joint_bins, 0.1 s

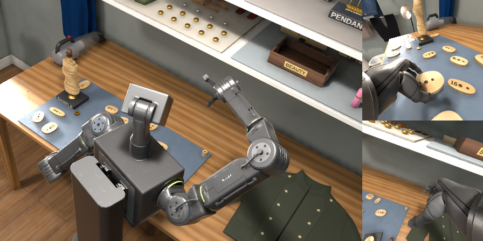R joints 142 26 -106 107 107 -53 84, 440 53 552, -6 40 -91, 99 15 0, 51, tips 13 -4 104, 13 83 105, 5 37 62, -9 33 55, -18 32 50. L joints -42 21 22 124 -15 -71 118, 261 487 65, 48 12 -87, 25 -97 1, 34, tips 13 -8 104, 13 -71 105, 5 -38 52, -8 -35 48, -18 -35 43. Torso joints 801. Base. Camera -525 -700 1596, 52 49 -70, 76 -64 11

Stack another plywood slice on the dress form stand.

128 128 128 128 128 128 128 164 128 128 128 128 128 128 128 128 128 128 128 128 128 128 128 129 141 132 125 143 134 119 62 128 128 128 128 128 128 128 128 128 128 127 127 128 128 128 128 128 128 128
